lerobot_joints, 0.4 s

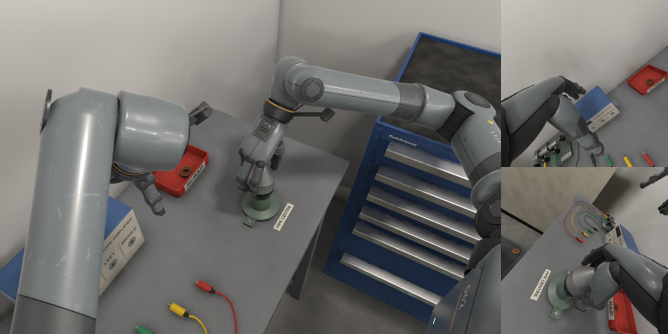R joints 36 72 -22 112 109 -78 -43, 518 -225 962, 1 0 -100, 12 99 0, 68, tips 17 6 124, 28 91 125, 6 90 125, -13 42 59. L joints 96 52 -59 84 -107 89 -129, 605 41 1149, 0 0 -100, -100 0 0, 96, tips 17 13 122, 29 -106 123, 6 -107 125, -18 -107 121. Torso joints 596. Base. Camera 264 247 1633, 33 -55 -77, -85 -53 1
{"right_j1.pos": 35.9, "right_j2.pos": 72.3, "right_j3.pos": -22.2, "right_j4.pos": 111.8, "right_j5.pos": 108.5, "right_j6.pos": -77.9, "right_j7.pos": -42.8, "right_grip.pos": 71, "right_thumb_x.pos": 17.3, "right_thumb_y.pos": 6.1, "right_thumb_z.pos": 123.7, "right_index_x.pos": 27.6, "right_index_y.pos": 91.1, "right_index_z.pos": 125.2, "right_middle_x.pos": 5.6, "right_middle_y.pos": 90.4, "right_middle_z.pos": 125.1, "right_ring_x.pos": -13.4, "right_ring_y.pos": 42.0, "right_ring_z.pos": 59.1, "left_j1.pos": 95.9, "left_j2.pos": 52.2, "left_j3.pos": -58.7, "left_j4.pos": 83.8, "left_j5.pos": -106.8, "left_j6.pos": 88.6, "left_j7.pos": -129.1, "left_grip.pos": 100, "left_thumb_x.pos": 16.8, "left_thumb_y.pos": 12.6, "left_thumb_z.pos": 122.0, "left_index_x.pos": 29.1, "left_index_y.pos": -106.0, "left_index_z.pos": 123.5, "left_middle_x.pos": 5.6, "left_middle_y.pos": -106.9, "left_middle_z.pos": 124.6, "left_ring_x.pos": -18.0, "left_ring_y.pos": -107.0, "left_ring_z.pos": 121.0, "t1.pos": 595.7, "forward.pos": 0.0, "left.pos": 0.0, "turn_left.pos": 0.0}

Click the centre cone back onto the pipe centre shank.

{"right_j1.pos": 37.6, "right_j2.pos": 72.9, "right_j3.pos": -21.0, "right_j4.pos": 111.7, "right_j5.pos": 110.1, "right_j6.pos": -79.8, "right_j7.pos": -41.5, "right_grip.pos": 89, "right_thumb_x.pos": 17.2, "right_thumb_y.pos": -4.2, "right_thumb_z.pos": 123.6, "right_index_x.pos": 27.9, "right_index_y.pos": 98.2, "right_index_z.pos": 125.1, "right_middle_x.pos": 5.6, "right_middle_y.pos": 97.9, "right_middle_z.pos": 125.1, "right_ring_x.pos": -13.4, "right_ring_y.pos": 40.8, "right_ring_z.pos": 65.7, "left_j1.pos": 95.9, "left_j2.pos": 52.2, "left_j3.pos": -58.7, "left_j4.pos": 83.9, "left_j5.pos": -106.8, "left_j6.pos": 88.6, "left_j7.pos": -129.1, "left_grip.pos": 100, "left_thumb_x.pos": 16.8, "left_thumb_y.pos": 12.6, "left_thumb_z.pos": 122.0, "left_index_x.pos": 29.1, "left_index_y.pos": -106.0, "left_index_z.pos": 123.5, "left_middle_x.pos": 5.6, "left_middle_y.pos": -106.9, "left_middle_z.pos": 124.6, "left_ring_x.pos": -18.0, "left_ring_y.pos": -107.0, "left_ring_z.pos": 121.0, "t1.pos": 595.7, "forward.pos": 0.0, "left.pos": 0.0, "turn_left.pos": 0.0}
